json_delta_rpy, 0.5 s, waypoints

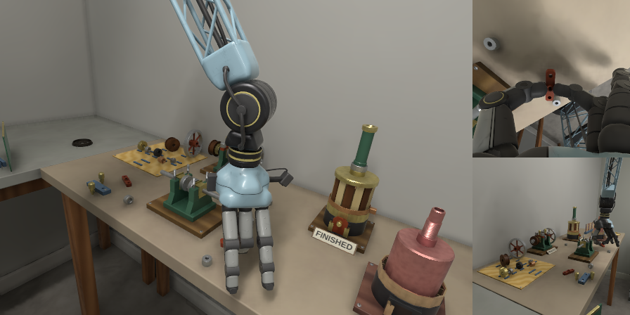R 490 -312 897, 0 0 -100, -80 -60 0, 8, tips 0 -19 158, 30 112 168, 0 13 160, -30 106 170. Base. Camera 68 -464 1253, 87 35 -36, 40 -91 9

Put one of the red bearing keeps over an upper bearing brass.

{"arm": {"position": {"x": 34.3, "y": 55.5, "z": 77.9}, "rotation": {"roll": 0.1, "pitch": 0.2, "yaw": 22.2}, "grip": 0.00, "thumb": {"thumb_x": 0.0, "thumb_y": 4.9, "thumb_z": -2.0}, "index": {"index_x": 0.0, "index_y": -9.5, "index_z": 5.7}, "middle": {"middle_x": 0.0, "middle_y": -7.9, "middle_z": -3.8}, "ring": {"ring_x": 0.0, "ring_y": -10.4, "ring_z": 5.5}}, "base": {"forward": 0.1, "left": 0.0, "turn_left": 0.0}}
